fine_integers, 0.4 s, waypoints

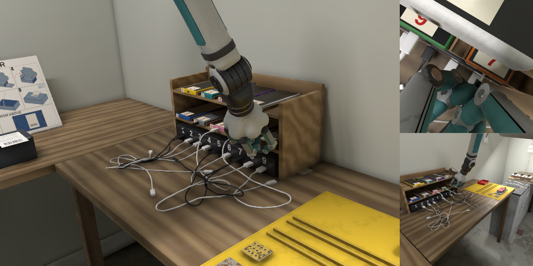R 715 -56 77, 43 29 -86, -16 -91 -38, 8, tips 0 -4 132, -21 7 90, 8 16 133, 13 2 115, 10 -9 115. Base. Camera 165 -793 459, 45 83 -34, 86 -50 -7
71466,-5639,7727,-27092,3360,-5711,757,0,-371,13246,-2074,720,9040,814,1612,13285,1339,234,11517,992,-859,11544,0,0,0

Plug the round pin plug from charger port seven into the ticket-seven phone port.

71652,-5625,7860,-26996,3322,-5969,393,0,78,12669,-2023,682,9391,773,1282,13088,1289,-434,11063,1202,-378,11076,-5,5,0
